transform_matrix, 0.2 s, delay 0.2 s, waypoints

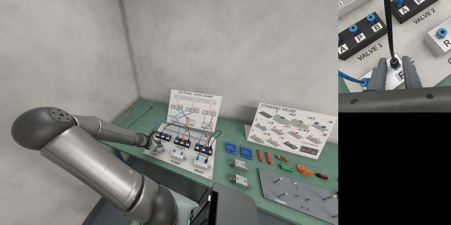R 210 -327 75, -31 -56 -76, -87 49 0, 24. Base. Head -67 39. Camera -33 71 729, 31 -71 -63, -92 -40 0
matrix: -0.374 -0.874 -0.312 0.210 -0.667 0.487 -0.565 -0.327 0.645 -0.003 -0.764 0.075; gripper: 0.024
base: 0.000 0.000 0.000
head: -1.161 0.680

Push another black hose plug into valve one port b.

matrix: -0.374 -0.874 -0.311 0.227 -0.666 0.486 -0.566 -0.306 0.646 -0.004 -0.763 0.107
head: -1.155 0.671
